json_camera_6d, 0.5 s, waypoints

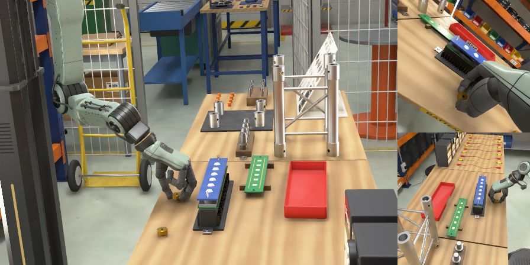R -64 171 1863, 6 95 30, 99 -2 -14, 17, tips 20 38 149, 31 74 150, 7 75 149, -13 52 67. Camera 736, -6 -95 -30
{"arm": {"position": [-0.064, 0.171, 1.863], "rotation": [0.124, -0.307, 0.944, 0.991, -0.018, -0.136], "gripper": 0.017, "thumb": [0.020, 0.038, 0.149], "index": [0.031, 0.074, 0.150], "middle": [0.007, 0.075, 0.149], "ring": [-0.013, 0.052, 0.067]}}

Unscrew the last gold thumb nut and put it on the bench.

{"arm": {"position": [-0.064, 0.173, 1.864], "rotation": [0.124, -0.304, 0.945, 0.990, -0.020, -0.136], "gripper": 0.003, "thumb": [0.020, 0.046, 0.147], "index": [0.030, 0.069, 0.149], "middle": [0.007, 0.071, 0.148], "ring": [-0.013, 0.052, 0.067]}}
